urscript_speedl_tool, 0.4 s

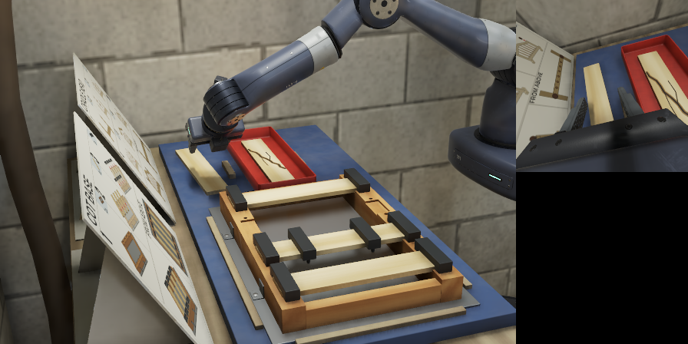R -129 530 1399, -25 64 72, 94 -2 34, 59. Base. Camera 617, -1 39 92, 100 4 0

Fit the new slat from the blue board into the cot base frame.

speedl(in_tool([-0.024, -0.024, 0.022, 0.02, 0.01, 0.00]), a=5)
rq_move(118)
set_base([0.000, 0.000, 0.000])
